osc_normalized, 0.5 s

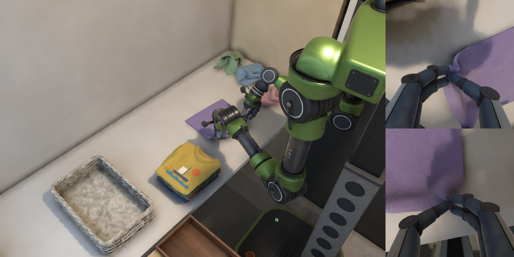R 428 -132 879, 11 -3 -99, -24 -97 0, 0, tips 0 -8 142, 12 10 144, -12 8 144. L 473 44 871, 14 -10 -98, 81 -57 17, 0, tips 0 6 141, 12 -8 144, -12 -7 144. Base. Camera -140 978 2050, 44 -54 -72, -77 -64 1

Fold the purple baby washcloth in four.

[-0.140, 0.006, -0.121, 0.004, 0.019, 0.034, 1.00, 0.000, 0.000, 0.000, 0.000, 0.000, 0.000, 0.000, 0.000, 0.000, -0.121, 0.011, -0.090, 0.002, -0.002, -0.018, 1.00, 0.000, 0.000, 0.000, 0.000, 0.000, 0.000, 0.000, 0.000, 0.000, 0.000, 0.000, 0.000]
